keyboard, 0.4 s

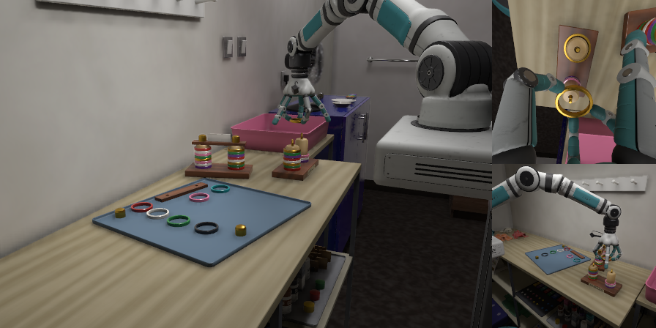R 183 266 1525, 0 100 -1, -36 1 93, 54, tips 0 -36 137, 106 -34 136, 20 28 135, -20 27 135, -100 -32 139. Base. Camera 443, 0 27 96, 100 0 0

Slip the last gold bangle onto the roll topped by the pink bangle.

> d17 f29 w31 x15
